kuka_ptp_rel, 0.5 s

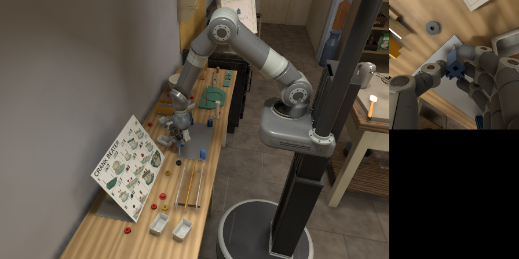R joints -15 46 -15 113 19 26 13, 550 8 118, 2 -3 -100, 77 -64 3, 19, tips 0 -21 176, 30 15 177, 0 21 179, -30 16 177. Torso joints 930. Base. Camera 189 1060 1036, 21 -77 -61, -96 -27 1

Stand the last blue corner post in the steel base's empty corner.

PTP_REL {A1 0.72, A2 1.54, A3 0.87, A4 -0.49, A5 0.76, A6 -1.39, A7 -0.03}
GRIP(3.9)
SET_index({index_x 0.0, index_y -1.2, index_z 0.0})
SET_ring({ring_x 0.0, ring_y -1.3, ring_z 0.0})
